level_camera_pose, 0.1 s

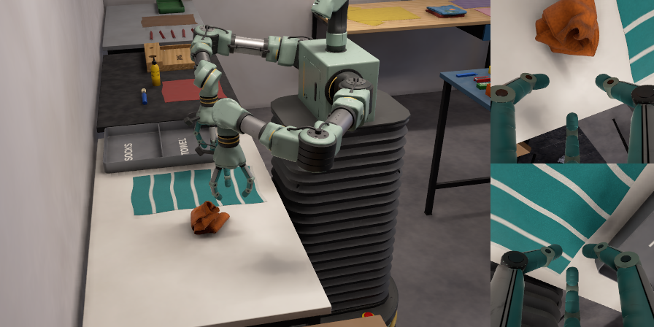R -132 858 1755, 0 100 0, -21 0 98, 31, tips 0 -23 146, 20 12 147, -20 12 146. L -59 844 1429, 0 100 0, -21 0 98, 68, tips 0 42 147, 36 -21 146, -36 -21 147. Base. Camera 977, -1 47 88, 100 2 0
R467715689500600500479500598031t500500500i500500500m500500500 L485711607500600500479500598068t500500500i500500500m500500500 B500500500

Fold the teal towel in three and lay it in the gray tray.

Rt500501500i501500500 Lm499499500 B496446492
